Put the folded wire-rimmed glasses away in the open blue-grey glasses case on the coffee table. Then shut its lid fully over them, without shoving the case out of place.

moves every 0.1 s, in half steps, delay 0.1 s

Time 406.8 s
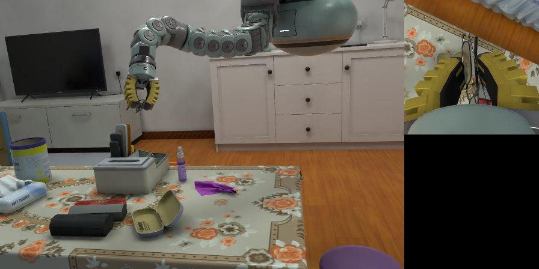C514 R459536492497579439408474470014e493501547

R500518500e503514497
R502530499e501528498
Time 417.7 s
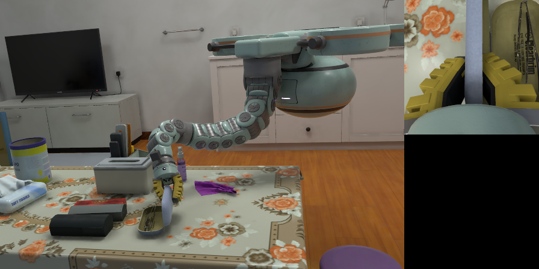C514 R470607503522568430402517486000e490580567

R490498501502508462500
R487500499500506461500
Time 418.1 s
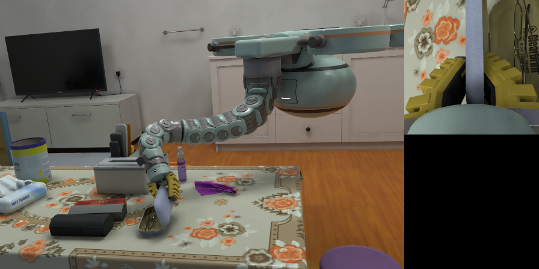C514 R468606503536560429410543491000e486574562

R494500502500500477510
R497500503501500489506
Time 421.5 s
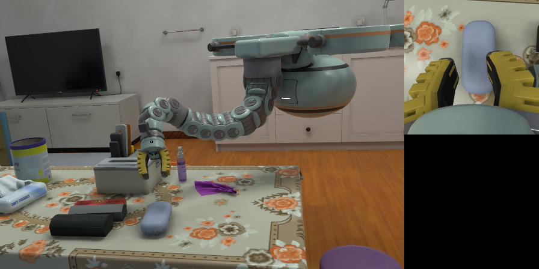C514 R460588508508571430400503491034e485568568

R498498499
hold
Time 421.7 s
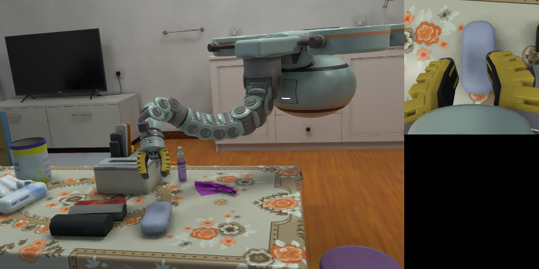C514 R460588508508571430400503491034e485568567

hold
hold
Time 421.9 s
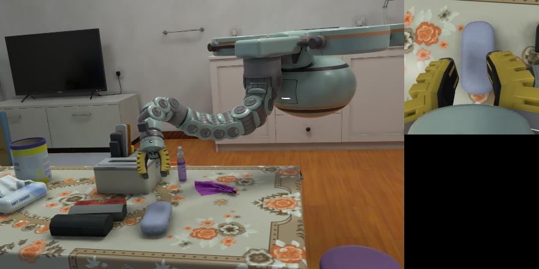C514 R459588508508571430400503491034e485567567

hold
hold
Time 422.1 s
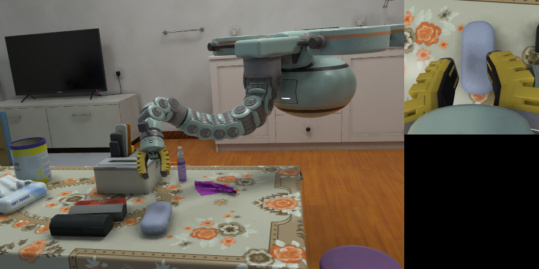C514 R460588508508571430400503491034e485567567

hold
hold
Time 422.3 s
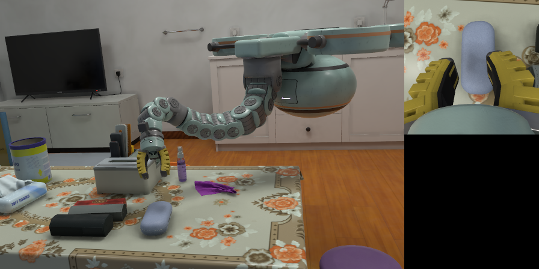C514 R460588508508571430400503491034e485567567

hold
hold
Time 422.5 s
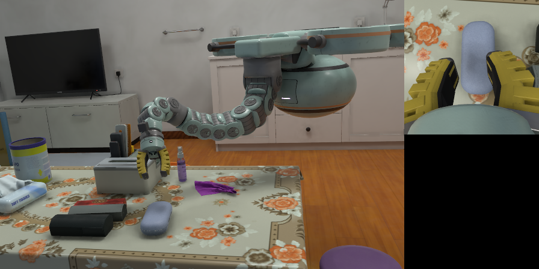C514 R460588508508571430400503491034e485567567

done
